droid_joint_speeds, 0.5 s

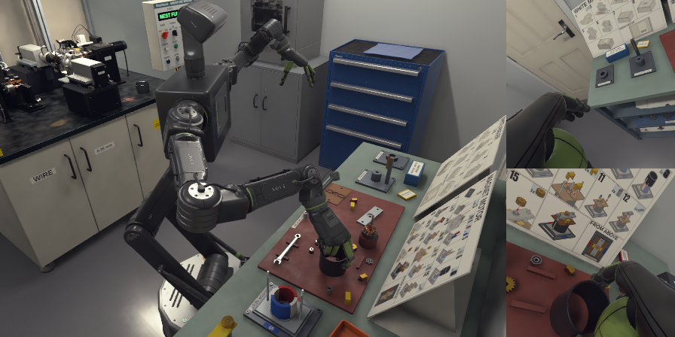R joints 71 69 -82 114 43 -83 91, 475 -376 73, 0 0 -100, 75 -66 0, 67, tips 16 8 125, 23 91 127, 6 89 125, -9 41 58, -21 41 52. L joints 82 83 -40 137 91 -98 52, 333 302 306, 0 0 -100, -100 0 0, 96, tips 15 12 123, 21 -106 124, 4 -106 125, -13 -107 122, -28 -104 102. Torso joints 436. Base. Camera 376 -1083 775, -13 84 -53, 99 15 -1

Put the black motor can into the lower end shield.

[0.27, 0.04, 0.14, 0.06, 0.27, -0.26, -0.19, 0.45, 0.000, 0.000, 0.000, 0.000, 0.000, 0.000, 0.000, 0.000, 0.000, -0.002, 0.001, -0.001, 0.000, 0.000, 0.000, 0.00, 0.00, 0.00, 0.00, 0.00, 0.00, 0.00, 0.00, 0.000, 0.000, 0.000, 0.000, 0.000, 0.000, 0.000, 0.000, 0.000, 0.000, 0.000, 0.000, 0.000, 0.000, 0.000, -0.001, 0.000, 0.000, 0.000]
